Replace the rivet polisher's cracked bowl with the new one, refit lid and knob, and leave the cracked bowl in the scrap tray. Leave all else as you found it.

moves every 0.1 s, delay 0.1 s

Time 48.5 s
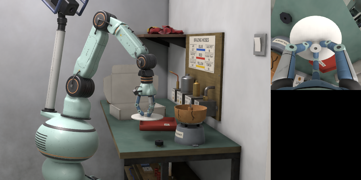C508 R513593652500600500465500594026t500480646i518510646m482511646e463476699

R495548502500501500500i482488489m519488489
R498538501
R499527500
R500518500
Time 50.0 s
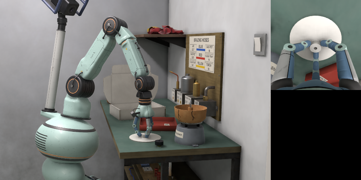C508 R511614653500600500465500594035t500474647i522512647m478513646e474483692

Rt500499500i502501500m499500500
Rt500499500m499500500
Ri501501500
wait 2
R500494500t500498500i502501500m498501500
R500486500
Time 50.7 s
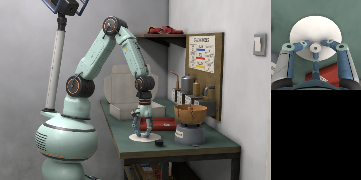C508 R511612653500600500465500594039t500472647i524514647m476514646e473483692

R501475500499500500500
R503464500499499499500
R508455498499498498500
R513452497498496498500
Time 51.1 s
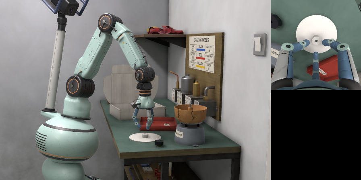C508 R514596652502600498463502593041t500471647i525514647m475514646e465477698

R519454495497494497500
R526457493496493496500
R532463491494491495500
R536467491493490494500
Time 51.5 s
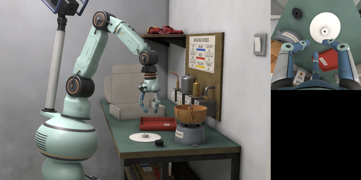C508 R526577649510599491453512587041t500471647i525514647m475514646e460475702

R539472491492489493500
R543476490491488493500
R545479488491488493500
R546482488490488493500
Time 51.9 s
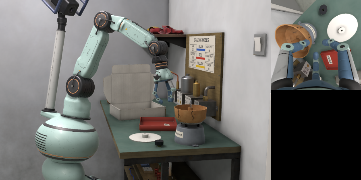C508 R543568644520596482441526577041t500471647i525514647m475514646e463476701

R545486488489488494500
R541490489490489494500
R533499492492491495500
R521509495494494497500
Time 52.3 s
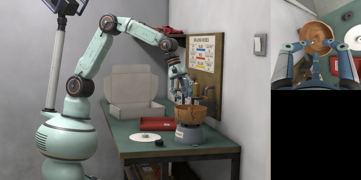C508 R561564639531591473433541562041t500471647i525514647m475514646e470480699

R510518497497497498500
R503524499
R500526500
R500527500
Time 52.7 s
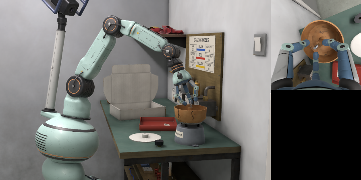C508 R564573639533590472432543559041t500471647i525514647m475514646e474482697

R500522500
R499516500
R500508500
hold
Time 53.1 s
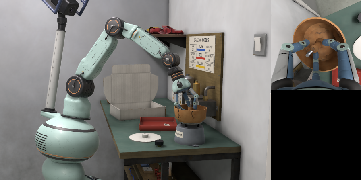C508 R564581639533590472432543559041t500471647i525514647m475514646e477484696

R500500500
hold
Rt500506500i495497500m505497500
Rt500512500i490494500m510494500
Rt500512500i489494500m510494500
Rt500512500i489494500m511494500
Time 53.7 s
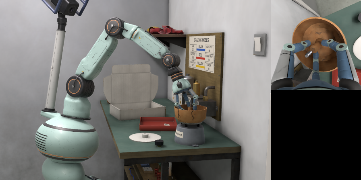C508 R564581639533590472432543559024t500481647i517510647m482510647e477484696

Rt500501499i498499499m502499499
Rt500503496i497498496m506496495
Rt500507495i493496494m510494493
Rt500505497i496498497m506496496
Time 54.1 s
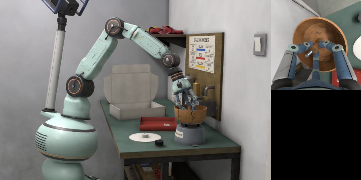C508 R564581639533590472432543559020t500481646i515508646m483510646e477484696

hold
Ri497499499
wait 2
R499493500
R499485500
R499473501
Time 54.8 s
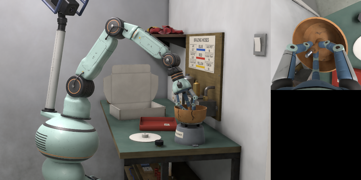C508 R564578639533590472432543559020t500482646i515508645m483510646e476483697

R499464501
R499460501t500506497i495498497m507494496
R500458500i494498497m508494496
R500459500t500507497i493497497m509493495
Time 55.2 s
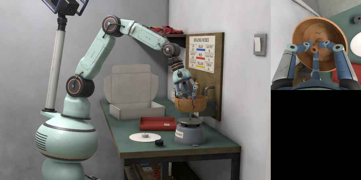C508 R564564639533590472432543559020t500482645i515508645m483510646e471480699

R499463501t500506498i494497497
R499472503t500504499i496498498m508494496
R497481507t500503499i497498498m507495496
R492492518500502500500t500504498i496498498m508494496
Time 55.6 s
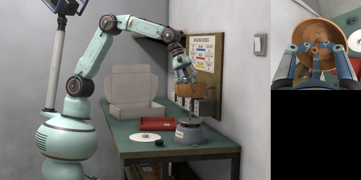C508 R564550640533590472432543559020t500483646i514509645m483510646e468478700

R486501529500503500500t500505497i494497497m509493495
R482508539500503500500t500506497i493497497
R479514546500504500500
R478517547500505500500t500505498
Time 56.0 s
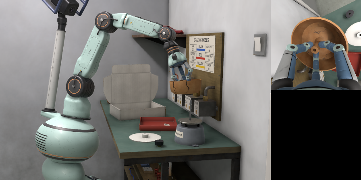C508 R557551653532590470435544562019t500483645i514508645m484510646e458474709

R478518547500504500500
R478518546501504500500
R478519546501504500500
R479520545501504500500
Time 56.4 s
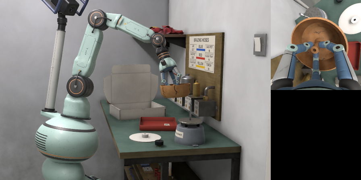C508 R546561677531589467440545566019t500483645i514508645m484510646e448472715

R480522544501504500500
R480525543501504500500
R480529542501504500500
R482533538501504501500
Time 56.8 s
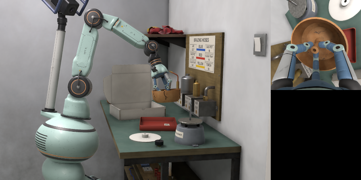C508 R539570694529589466443545569019t500483645i514508645m484510646e444471717

R485537534501503501500
R488540526500503500500
R491539518
R496530510501501500500
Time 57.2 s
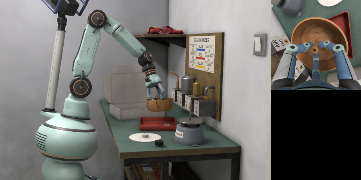C508 R532587707528589464447546571019t500483645i514508645m484510646e452473720

R499518503
R499508500
Ri494498497m510492494
hold
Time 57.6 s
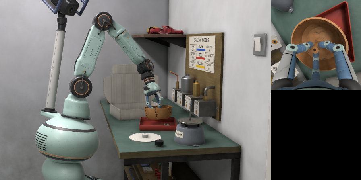C508 R532594708527589465447545572019t500483645i514508645m484510646e455475721

hold
R500500500501500501500
R500501499503500502500
R500503498505500503500
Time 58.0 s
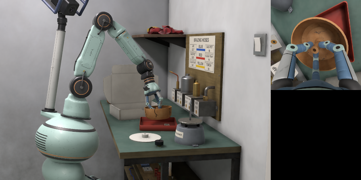C508 R532594708526590466447543573019t500483645i514509645m484509646e456475721

R501505498506500503500
R501510499505500502500
R501514499503500502500
R500517500502500501500
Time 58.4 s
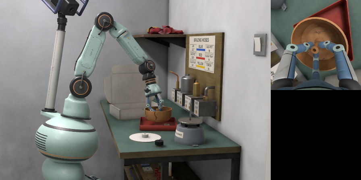C508 R532598708523593473445536576019t500483645i514509645m484509646e459476720

R500517500
R500513500
R500509500
R499504500
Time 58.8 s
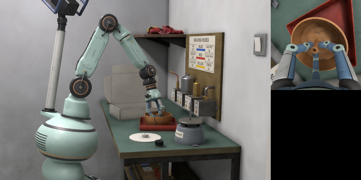C508 R532605708522594474445534576019t500483645i514509645m484509646e464478721

R499501500
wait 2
R500501500t500502499i497499499m505497497
Rt500500501i499500500m501500500
Rt500498500i502501500m498501500
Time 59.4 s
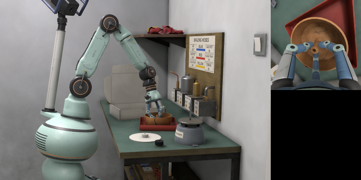C508 R532605708522594474445534576021t500482646i515508645m482510646e464478721

Rt500496500i504502500m497502500
Rt500496499i504503500m496502500
hold
Rt500496501i504502501
Ri504502501m498501500
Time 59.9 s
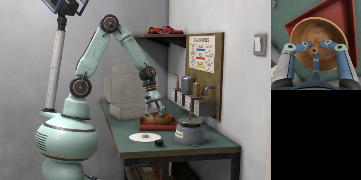C508 R532606708522594474445534576029t500478645i518511645m479512646e464478721

Rt500497501
Ri502501501m499501501
hold
Ri501501501
Rt500499500
R500496500t500497500i502501500m498501500
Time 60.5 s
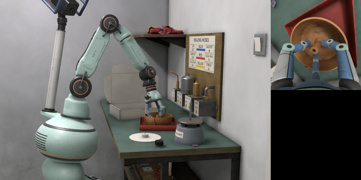C508 R532606708522594474445534576036t500474646i523513647m477513647e464478721

R500490500
R500481500
R500469500
R500459502
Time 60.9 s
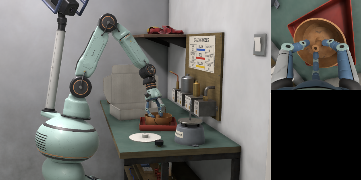C508 R532599708522594474445534576040t500472646i524514647m475514647e457475720

R500452503
R499447505500499500500
R499447508500498500500
R499448512
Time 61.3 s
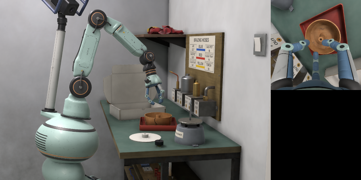C508 R532575710523594474444534575041t500471646i524514647m475514647e443471718

R499449515499498501500
R498451518499497501500
R497453521500497500500
R496454525500496500500
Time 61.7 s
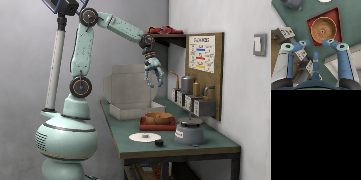C508 R531552718524594474441535573041t500471646i524514647m475514647e434469716

R495455528500495500500
R494460531500494500500
R492462536500493500500
R489467539499492500500
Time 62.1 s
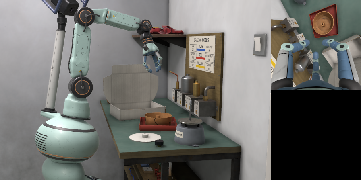C508 R528536730526593476436535568041t500471646i524514647m475514647e431469714

R487472542499490500500
R484478545500489500500
R481486546500488500500
R479492548500487500500
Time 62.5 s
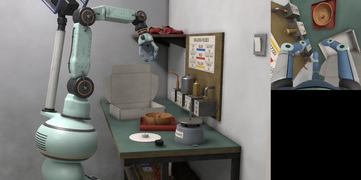C508 R522524749530593479427537557041t500471646i524514647m475514647e432469712

R477498548500486500500
R476502547500486499500
R476504547500487499500
R476505547500487500500
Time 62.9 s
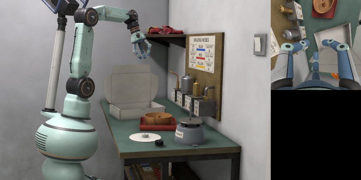C508 R512523770536592484417539540041t500471646i524514647m475514647e436469712

R476506547500487500500
R476505547501487500500
R476504547501487500500
R476503549500488500500
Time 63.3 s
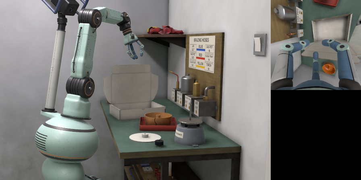C508 R500525794539592492411540521041t500471646i524514647m475514647e440471719

R477502549500489499500
R478502548500489499500
R478501548501488500500
R479502547501488500500
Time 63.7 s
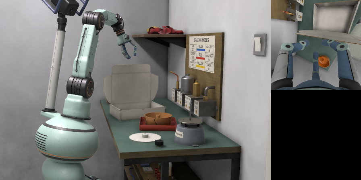C508 R490525815541591498409541505041t500471646i524514647m475514647e443474732

R479504548500489499500
R479506549500489499500
R480508549501488499500
R480511548501488499500
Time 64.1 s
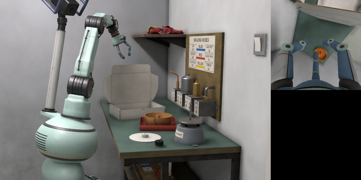C508 R481528837542591505410542489041t500471646i524514647m475514647e442480748

R481515546501489499500
R482520546501489499500
R484525544501489499500
R485530541501489499500
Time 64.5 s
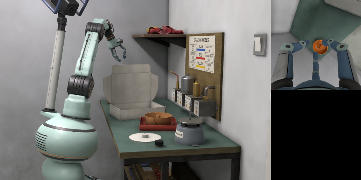C508 R474535855541590511413543476041t500471646i524514647m475514647e440490763

R487535538501489499500
R489538533501490500500
R490542529501491500500
R491545525501492499500
